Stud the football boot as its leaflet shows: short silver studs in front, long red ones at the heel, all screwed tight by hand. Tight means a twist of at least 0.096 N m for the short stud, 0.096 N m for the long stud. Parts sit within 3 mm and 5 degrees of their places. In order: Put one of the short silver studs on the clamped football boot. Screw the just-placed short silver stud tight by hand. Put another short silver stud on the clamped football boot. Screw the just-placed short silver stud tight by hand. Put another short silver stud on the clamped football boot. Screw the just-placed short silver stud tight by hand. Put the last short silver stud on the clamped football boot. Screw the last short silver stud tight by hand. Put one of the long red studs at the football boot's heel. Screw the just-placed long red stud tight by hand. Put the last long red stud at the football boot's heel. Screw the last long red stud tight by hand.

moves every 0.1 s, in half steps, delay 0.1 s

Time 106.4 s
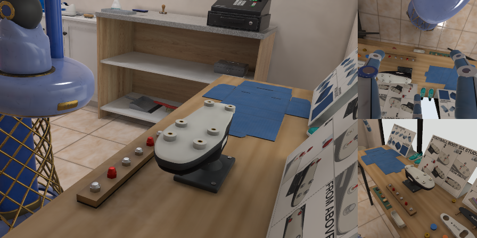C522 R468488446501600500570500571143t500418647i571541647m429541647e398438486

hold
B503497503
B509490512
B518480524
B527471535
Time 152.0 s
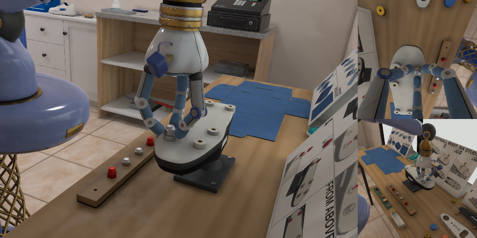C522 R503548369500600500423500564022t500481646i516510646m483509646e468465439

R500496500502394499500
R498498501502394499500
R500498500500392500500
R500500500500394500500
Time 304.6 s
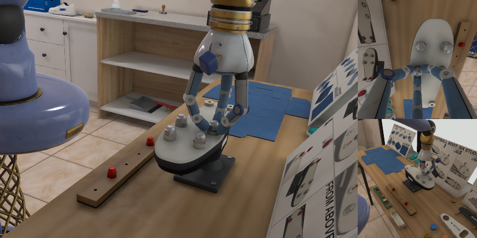C522 R521548376500600499437500578016t500485647i514508647m486508647e452457409

Rt500502499i497499499m503499499
Rt500506497i494496496m506497496
Rt500509495i490494493m510494493
R500500500500504500500t500509495i489493493m511494493
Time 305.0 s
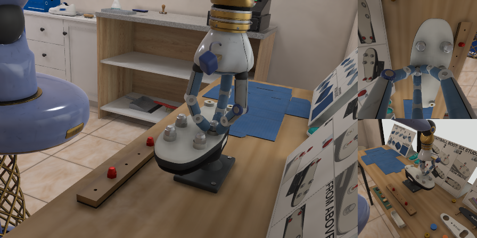C522 R521548376500600499437500578013t500486647i513507647m488507647e452457409

R500498500500542500500i489494494
R500498500500584500500t500508496
R500498500500608500500
R498498501500612500500
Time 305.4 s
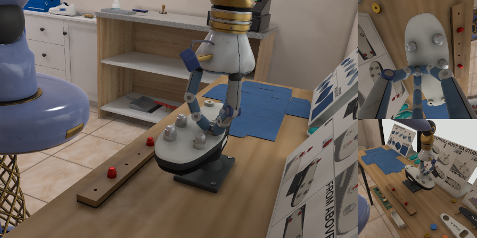C522 R521548376500600500474500597012t500486646i513507646m489507646e453457410

R498498501498612501500
R498498501498612501500
R500498503498612501500e514502527
R500498503500612500500
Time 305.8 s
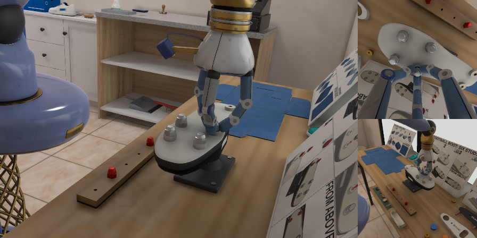C522 R521548376500600500555500584012t500486646i513507646m488506646e455457414

R501498502500612500500
R500498500498612501500
R500498503498612501500
R500498503498612501500
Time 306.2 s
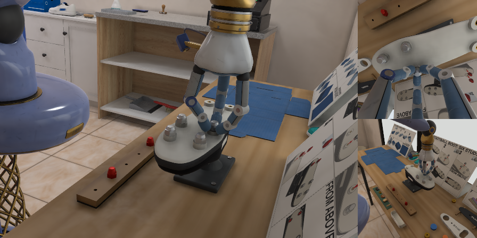C522 R521548376500600500599500515012t500486646i513506646m488506646e457458419

R501498502500612500500
R501498502499612498500e514506527
R501498502497612500500
R501498502498612501500
